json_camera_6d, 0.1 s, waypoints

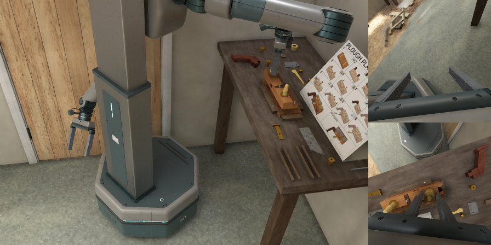R 393 -233 1655, -3 74 67, 29 -64 71, 43. L -548 147 1968, -21 98 7, -80 -21 57, 128. Base. Camera 1845, 3 -74 -67
{"right": {"position": [0.393, -0.233, 1.655], "rotation": [-0.957, -0.216, 0.191, 0.287, -0.640, 0.713], "gripper": 0.043}, "left": {"position": [-0.548, 0.147, 1.968], "rotation": [-0.568, -0.066, -0.821, -0.797, -0.208, 0.568], "gripper": 0.128}, "base": [0.000, 0.000, 0.000]}

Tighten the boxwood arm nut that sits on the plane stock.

{"right": {"position": [0.393, -0.233, 1.655], "rotation": [-0.943, 0.200, -0.266, -0.331, -0.647, 0.688], "gripper": 0.043}, "left": {"position": [-0.548, 0.147, 1.968], "rotation": [-0.573, -0.052, -0.818, -0.794, -0.211, 0.570], "gripper": 0.128}, "base": [0.000, 0.000, 0.000]}
